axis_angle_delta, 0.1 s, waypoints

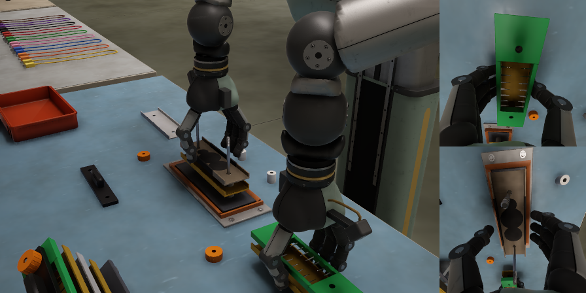R 426 68 82, 1 1 -100, -100 1 -1, 65, tips 0 -44 145, 23 39 147, 0 39 147, -23 39 147. L 460 379 38, 1 0 -100, 100 -1 1, 46, tips 0 34 145, 23 -30 146, 0 -30 146, -23 -30 147. Base. Camera 813 776 488, -44 -78 -45, -87 50 -1

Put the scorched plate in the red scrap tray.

right position: 0.0 0.1 -0.9; rotation: -0.14 0.62 -0.77 0.5; gripper: 5.3; thumb: 0.0 0.7 0.0; index: 0.0 -0.7 0.0; middle: 0.0 -0.7 0.0; ring: 0.0 -0.7 0.0
left position: 0.0 0.0 0.0; rotation: 1.00 0.04 -0.07 0.1; gripper: 3.2; thumb: 0.0 -2.4 -0.6; index: 0.0 1.3 -0.3; middle: 0.0 1.3 -0.3; ring: 0.0 1.3 -0.3
base: 0.0 0.0 0.0
